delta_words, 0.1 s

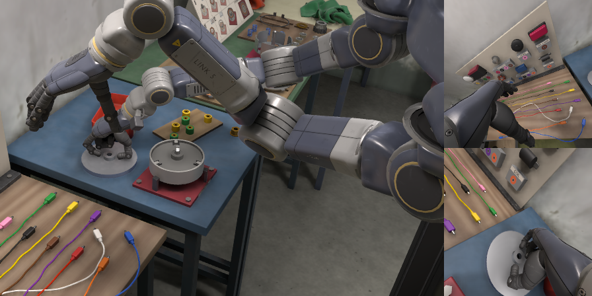R -204 794 1030, 0 100 0, -100 0 6, 24, tips 17 20 107, 16 73 108, 6 44 66, -10 41 58, -22 40 52. L -184 466 693, 0 100 0, 100 0 -8, 96, tips 15 12 123, 21 -106 124, 4 -106 125, -13 -107 122, -28 -104 102. Base. Camera 803, 6 58 81, 100 -9 0

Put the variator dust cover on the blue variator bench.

R right 0 open 1t500501500i500501500m500500506r500499505l500499503 L right 0 tipaway 0 B500500500
